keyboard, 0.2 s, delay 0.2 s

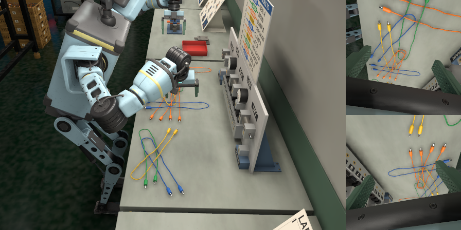R 51 674 1032, 10 93 34, -99 9 3, 110. L 19 673 1689, 0 94 -35, 100 1 1, 110. Base. Camera 912, 1 60 80, 100 -2 0

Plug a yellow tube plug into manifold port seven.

R> a6 r1 s2 q1 j2
